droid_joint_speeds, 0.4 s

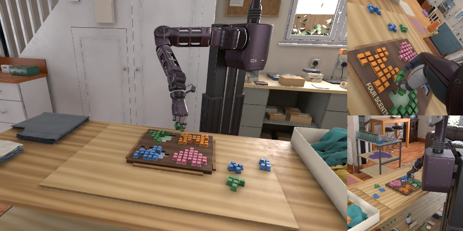R joints 85 121 -125 117 55 -25 29, 213 -468 91, -11 4 -99, 97 -23 -11, 16, tips 13 20 104, 13 58 105, 6 38 53, -9 36 47, -18 35 43. Torso joints 753. Base. Camera 913 -838 444, -84 40 -36, 41 91 3

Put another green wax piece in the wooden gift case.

[0.56, 0.34, -0.26, -0.30, -0.36, -0.09, 0.37, 0.99, 0.000, 0.000, 0.000, 0.000, 0.000, 0.000, 0.000, 0.000, 0.000, 0.000, 0.000, 0.000, 0.000, 0.000, 0.000, 0.000, 0.000, 0.000, 0.000]
